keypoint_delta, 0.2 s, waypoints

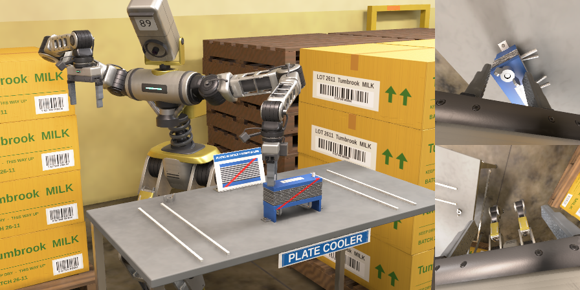R -448 330 1879, 0 100 0, -85 0 52, 110. L 156 529 1624, 0 100 0, 22 0 98, 55. Base. Camera 658, 0 25 97, 100 2 0

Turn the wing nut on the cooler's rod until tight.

L500500500464500499535500501
